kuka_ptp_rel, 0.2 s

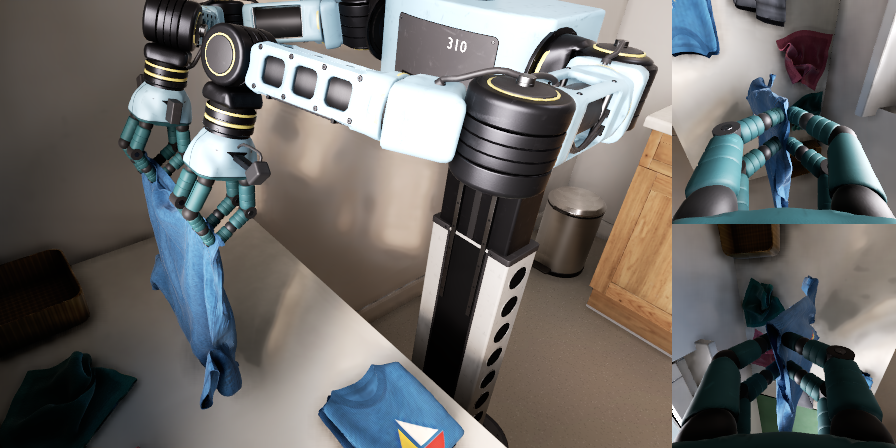R joints 79 49 -69 107 -108 95 55, 524 -194 383, 30 0 -95, -95 0 -30, 0, tips 19 -11 130, 19 5 127, -19 6 128, -19 -7 129. L joints 95 16 -88 89 -102 88 73, 524 1 382, 30 0 -95, 95 0 30, 0, tips 20 9 128, 19 -7 128, -19 -9 129, -19 7 128. Torso joints 841. Base. Camera 728 520 759, -51 -65 -56, -79 61 3

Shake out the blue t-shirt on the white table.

R: PTP_REL {A1 0.25, A2 -1.71, A3 -0.42, A4 -3.38, A5 -1.52, A6 -1.25, A7 -1.70}
L: PTP_REL {A1 -0.09, A2 -1.10, A3 -0.39, A4 -3.21, A5 -1.25, A6 -1.33, A7 -1.90}
